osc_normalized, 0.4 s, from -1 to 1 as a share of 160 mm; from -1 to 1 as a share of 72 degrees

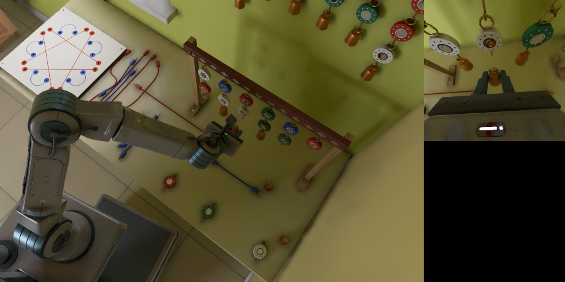R 577 -330 171, 69 -12 -71, -18 -98 0, 26. Base. Camera 188 -454 1131, 32 17 -93, 45 -90 -1

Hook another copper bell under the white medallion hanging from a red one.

[0.061, -0.008, 0.000, 0.003, 0.007, 0.027, 0.61, 0.000, 0.000, 0.000]
